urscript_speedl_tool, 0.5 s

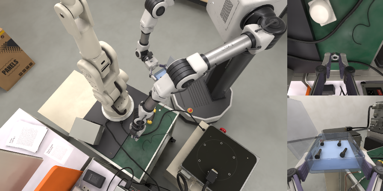R 65 1001 604, 57 1 -82, -82 0 -57, 87. L -100 1090 257, -19 95 -24, 80 0 -60, 15. Camera 1174, -4 90 43, 100 5 0

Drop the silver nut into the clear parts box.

speedl(in_tool([0.000, -0.001, 0.000, 0.00, 0.00, 0.00]), a=5) # right
rq_move(69) # right
speedl(in_tool([0.095, -0.026, -0.155, 0.21, 0.08, 0.62]), a=5) # left
rq_move(255) # left
